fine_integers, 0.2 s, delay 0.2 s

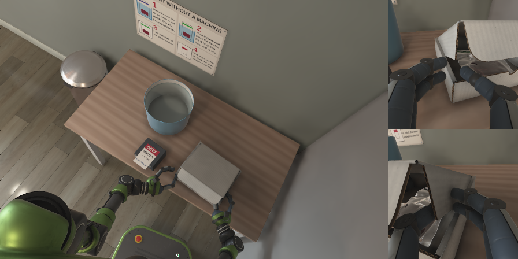R 474 -214 91, 98 12 -14, 13 -99 0, 0, tips 0 -12 144, 12 4 145, -12 5 144. L 474 55 96, 83 -53 -19, -54 -84 -4, 18, tips 0 18 145, 12 -17 147, -12 -17 146. Base. Camera 129 -21 1481, 40 4 -92, 35 -93 11
47374,-21436,9141,-23017,-1428,-20083,0,0,-1184,14404,1151,433,14459,-1151,544,14430,47442,5524,9582,20928,-6571,17523,1826,0,1824,14515,1151,-1694,14670,-1152,-1729,14627,0,0,0

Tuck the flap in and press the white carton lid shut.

47400,-21391,9058,-23053,-1489,-20029,0,0,-120,13948,1152,-1096,13719,-1151,325,14325,46817,8152,14082,23244,-9973,16345,3460,0,2924,14515,1151,-2794,14670,-1151,-2731,14627,6,8,-1
